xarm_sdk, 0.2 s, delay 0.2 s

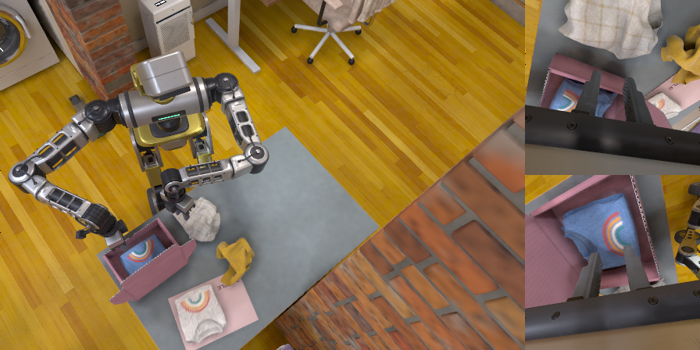R 456 -258 160, 17 12 -98, -97 -17 -19, 29. L 412 -44 156, 21 2 -98, 79 59 18, 29. Base. Camera 921 -38 1546, -37 21 -90, 32 94 8
right.set_servo_cartesian([455.6, -258.1, 159.7, -169.1, 5.2, -79.0])
right.set_gripper_position(226)
left.set_servo_cartesian([411.9, -43.8, 155.8, 169.4, 6.2, 125.7])
left.set_gripper_position(226)
base.move(0.0, 0.0, 0.0)

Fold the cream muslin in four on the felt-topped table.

right.set_servo_cartesian([425.6, -238.5, 156.3, -172.1, 4.3, -88.5])
right.set_gripper_position(241)
left.set_servo_cartesian([389.6, -11.6, 156.6, 172.6, 5.5, 138.7])
left.set_gripper_position(249)
base.move(-0.1, 0.0, 0.0)
